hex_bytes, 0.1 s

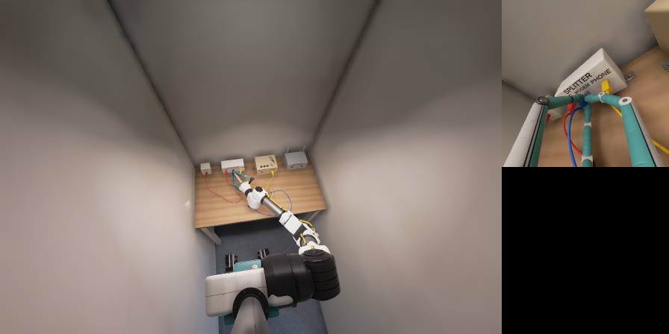R -122 1179 645, -50 25 83, 33 94 -8, 5, tips 0 -9 199, 5 2 196, -8 10 200. Base. Camera 1226, 0 86 51, 100 0 0

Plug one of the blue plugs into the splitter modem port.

8088018097E2881822FFF800800800800800800800800800800800800
